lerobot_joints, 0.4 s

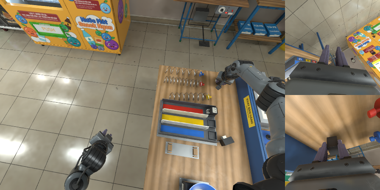R joints 32 60 -53 35 -42 -14 114, 393 -772 56, 12 -35 -93, 87 49 -7, 35. L joints -1 24 -35 119 -24 -67 -11, 418 66 168, 51 -25 -82, 85 25 46, 24. Torso joints 614. Base. Camera 214 -31 886, 39 -22 -90, -49 -87 0
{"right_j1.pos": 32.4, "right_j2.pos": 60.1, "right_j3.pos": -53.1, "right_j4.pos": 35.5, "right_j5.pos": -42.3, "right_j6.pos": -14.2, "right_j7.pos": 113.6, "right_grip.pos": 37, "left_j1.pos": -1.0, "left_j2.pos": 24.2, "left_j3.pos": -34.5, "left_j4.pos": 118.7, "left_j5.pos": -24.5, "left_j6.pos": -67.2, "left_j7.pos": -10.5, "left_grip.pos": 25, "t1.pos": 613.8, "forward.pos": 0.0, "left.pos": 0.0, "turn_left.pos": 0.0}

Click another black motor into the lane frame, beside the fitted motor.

{"right_j1.pos": 28.3, "right_j2.pos": 68.0, "right_j3.pos": -57.0, "right_j4.pos": 47.4, "right_j5.pos": -46.2, "right_j6.pos": -9.7, "right_j7.pos": 100.9, "right_grip.pos": 23, "left_j1.pos": -0.9, "left_j2.pos": 24.3, "left_j3.pos": -34.6, "left_j4.pos": 118.7, "left_j5.pos": -24.4, "left_j6.pos": -67.3, "left_j7.pos": -10.5, "left_grip.pos": 25, "t1.pos": 613.8, "forward.pos": 0.0, "left.pos": 0.0, "turn_left.pos": 0.0}
